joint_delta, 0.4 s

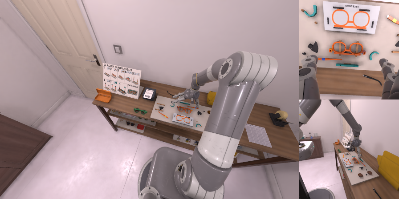R joints 3 37 6 103 -18 47 -98, 606 19 129, 0 0 -100, -3 100 0, 152, tips 0 -93 176, 30 124 157, 0 90 178, -30 124 157. Torso joints 858. Base. Camera 11 179 869, 58 18 -80, 30 -96 0

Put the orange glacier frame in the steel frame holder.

R499576494473506442528500t500500500i500500500m500500500r500500500 B500500500
